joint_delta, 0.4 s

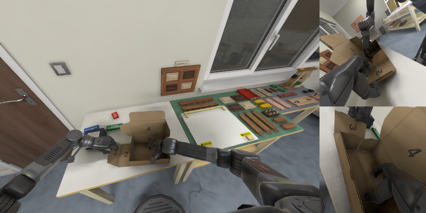R joints 35 30 -73 101 20 -54 37, 394 -27 17, 1 0 -100, 81 59 0, 59, tips 15 11 124, 24 85 125, 6 84 125, -10 40 66, -21 39 60. L joints 34 46 -48 71 116 -72 -97, 411 226 62, -2 -34 -94, 6 94 -34, 21, tips 18 -22 105, 17 -72 108, 6 -43 74, -10 -40 66, -21 -39 60. Torso joints 389. Base. Camera 69 -7 708, 73 -12 -67, -15 -99 0

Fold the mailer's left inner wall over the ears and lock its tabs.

R489500495491491509502507t501492500i500500500m500500501r500500500l500500500 L503475468515461542526495t496496500i500500500m500500500r500500500l500500500 B500499499
